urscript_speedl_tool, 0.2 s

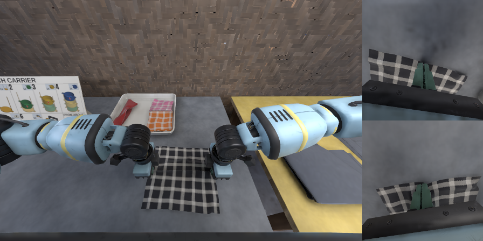R 129 484 189, -1 100 0, 0 0 -100, 1. L -122 484 193, 0 100 1, -1 -1 100, 2. Base. Head 0 46. Camera 1304, 0 72 70, 100 0 0

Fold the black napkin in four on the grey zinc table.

speedl(in_tool([0.001, -0.005, -0.033, 0.00, 0.00, 0.00]), a=5) # right
rq_move(255) # right
speedl(in_tool([-0.001, -0.001, -0.036, 0.00, 0.00, 0.00]), a=5) # left
rq_move(255) # left
set_base([0.000, 0.000, 0.00])
set_head([0.00, 0.00])
